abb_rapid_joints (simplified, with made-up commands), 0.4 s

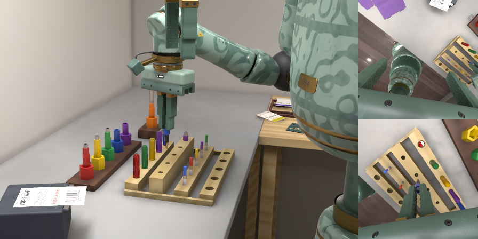R joints -2 10 4 119 125 154 75, 316 -297 937, 1 -1 -100, 66 -75 1, 8. L joints 85 6 -84 102 124 -119 136, 346 -41 1139, 0 0 -100, 0 -100 0, 110. Torso joints 474. Base. Camera 506 709 1238, -20 -94 -28, -98 21 2
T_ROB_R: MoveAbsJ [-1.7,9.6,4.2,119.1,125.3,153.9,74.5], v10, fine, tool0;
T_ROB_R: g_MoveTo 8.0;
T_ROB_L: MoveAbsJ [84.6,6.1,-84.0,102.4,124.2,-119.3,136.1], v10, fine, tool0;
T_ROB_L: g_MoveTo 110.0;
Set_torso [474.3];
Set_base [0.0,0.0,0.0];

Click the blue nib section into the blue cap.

T_ROB_R: MoveAbsJ [6.2,20.8,8.2,111.1,133.7,157.8,70.3], v300, fine, tool0;
T_ROB_R: g_MoveTo 6.0;
T_ROB_L: MoveAbsJ [84.7,6.1,-84.0,102.5,124.3,-119.3,136.2], v10, fine, tool0;
Set_base [-0.1,0.0,0.0];
